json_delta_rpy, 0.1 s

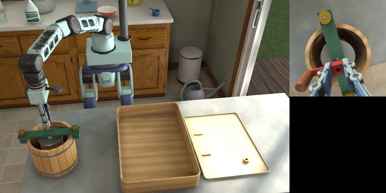R 669 -252 261, 0 0 -100, 100 -2 0, 23. Base. Camera 1631 30 1092, -79 11 -61, 14 99 0

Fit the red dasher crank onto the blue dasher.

{"arm": {"position": {"x": 0.5, "y": 0.1, "z": -3.7}, "grip": 0.00}}
